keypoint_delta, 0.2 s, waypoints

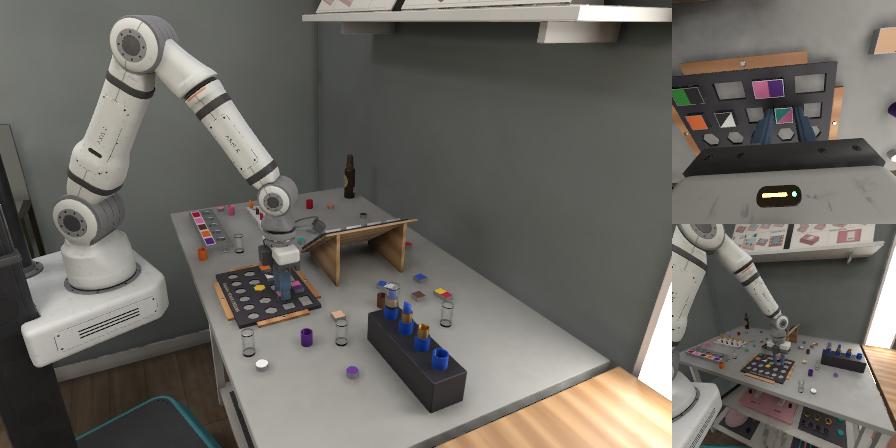R -116 545 874, 0 100 0, 43 0 -90, 29. Base. Camera 567, 0 40 92, 100 -1 0

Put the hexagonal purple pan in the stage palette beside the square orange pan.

R499484503499499501499499501 B500500500
